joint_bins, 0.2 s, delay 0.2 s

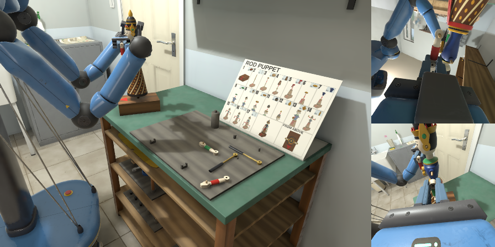R joints 4 27 116 81 -102 142, 515 -30 305, 7 96 -26, 100 -7 0, 16. L joints 17 25 107 107 -109 135, 478 130 307, -14 -99 -1, 99 -14 0, 16. Torso joints 543. Base. Camera 335 -1132 520, 31 84 -45, 94 -35 0

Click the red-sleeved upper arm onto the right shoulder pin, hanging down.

128 128 128 128 128 128 0 128 132 118 124 130 121 0 128 128 128 128
